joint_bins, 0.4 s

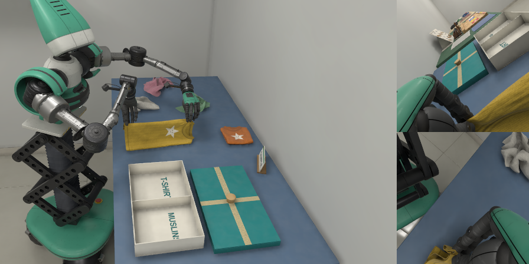R joints 71 20 -66 118 78 -102 -23, 325 13 126, 16 -39 -91, -35 84 -42, 0, tips 15 38 125, 21 53 126, 5 53 127, -13 47 122, -28 49 109. L joints 87 50 -87 79 133 -43 -62, 607 128 124, 14 -34 -93, -37 86 -36, 0, tips 16 -38 125, 22 -52 126, 7 -53 126, -13 -47 122, -28 -49 110. Torso joints 230. Base. Camera 823 -1391 990, -9 85 -52, 99 15 7

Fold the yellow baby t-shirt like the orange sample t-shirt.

166 136 105 127 148 126 133 0 128 128 128 128 128 128 128 128 128 128 128 128 128 128 128 120 119 141 123 141 136 118 0 128 128 128 128 128 128 128 128 128 128 128 128 128 128 128 128 128 128 128
